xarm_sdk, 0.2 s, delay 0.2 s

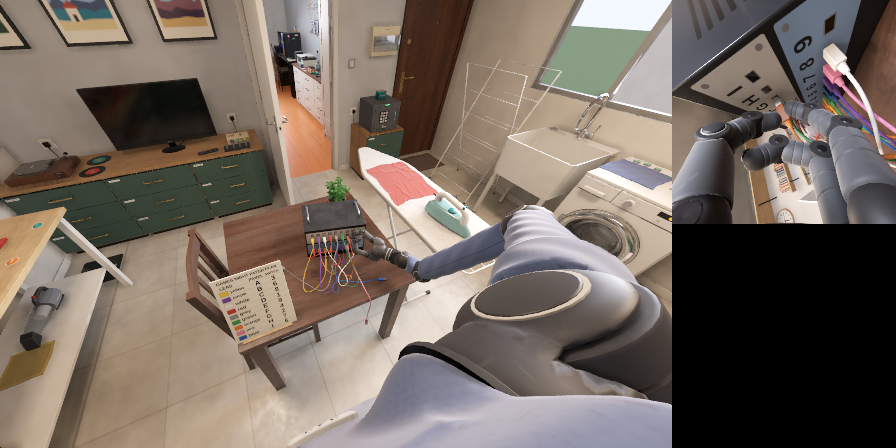R 740 -528 895, 89 46 -5, -30 50 -82, 0, tips 0 -14 168, 15 10 175, -15 -25 119. Base. Camera 124 -55 1738, 61 -39 -69, -54 -84 0
arm.set_servo_cartesian([740.5, -527.6, 895.0, -93.2, 35.2, -64.7])
arm.set_gripper_position(0)
arm.move_thumb(0.0, -14.4, 167.6)
arm.move_index(15.2, 9.6, 175.0)
arm.move_middle(-15.2, -25.4, 119.0)
base.move(0.0, 0.0, 0.0)

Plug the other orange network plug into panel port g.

arm.set_servo_cartesian([743.9, -528.9, 895.3, -93.2, 35.2, -64.7])
arm.move_thumb(0.0, -6.3, 163.2)
arm.move_index(15.2, -4.3, 169.1)
arm.move_middle(-15.2, -25.3, 119.4)
